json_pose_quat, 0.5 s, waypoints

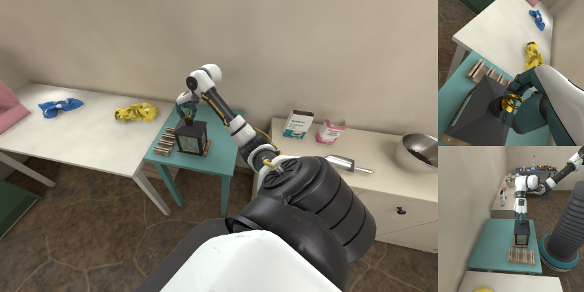R 533 -374 224, 0 -1 -100, 87 49 -1, 19, tips 16 30 124, 23 64 125, 6 64 125, -10 41 65, -21 39 59. Base. Head -47 51. Camera 46 -62 719, 43 -45 -78, -73 -69 0
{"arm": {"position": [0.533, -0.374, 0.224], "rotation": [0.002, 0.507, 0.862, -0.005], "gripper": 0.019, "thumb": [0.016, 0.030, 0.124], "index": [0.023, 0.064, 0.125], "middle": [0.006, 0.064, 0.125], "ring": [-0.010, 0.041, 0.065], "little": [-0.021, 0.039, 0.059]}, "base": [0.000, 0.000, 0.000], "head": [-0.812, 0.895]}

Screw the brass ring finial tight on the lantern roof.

{"arm": {"position": [0.533, -0.372, 0.227], "rotation": [-0.001, 0.878, 0.478, 0.000], "gripper": 0.002, "thumb": [0.018, 0.054, 0.115], "index": [0.022, 0.052, 0.121], "middle": [0.006, 0.052, 0.120], "ring": [-0.010, 0.040, 0.059], "little": [-0.020, 0.040, 0.055]}}
